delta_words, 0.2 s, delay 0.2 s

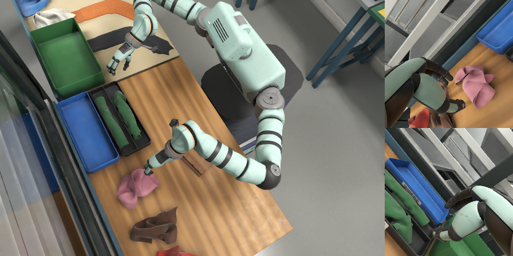R -204 976 669, -25 94 -23, -70 -34 -63, 42, tips 13 12 105, 18 67 105, 4 66 106. L -39 972 286, -3 100 -1, 84 3 54, 41, tips 13 -12 104, 18 -66 105, 3 -66 105. Base. Camera 1938, 8 91 40, 100 -8 0

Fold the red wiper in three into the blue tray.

R right 0 close 1t500501500i500500500m500499500 L right 25 up 1 near 54 tipaway 1 ccw 5 tipright 2 open 1t500500500i500500500
